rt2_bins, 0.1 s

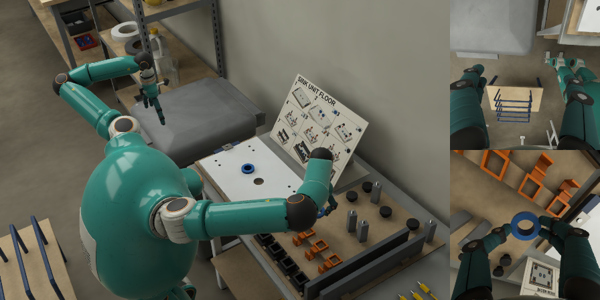R 503 -243 957, 1 3 -100, -57 82 2, 42, tips 0 -30 145, 12 29 147, -12 29 147. L 221 454 1075, 0 0 -100, 0 -100 0, 126, tips 0 75 145, 12 -74 147, -12 -74 147. Base. Camera -206 -1105 2158, 32 70 -64, 87 -48 -9

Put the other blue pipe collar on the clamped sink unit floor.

0 124 150 127 129 126 133 200 128 128 128 128 128 128 128 128 128 128 128 128 128 128 128 0 128 128 128 128 128 128 128 128 128 128 128 128
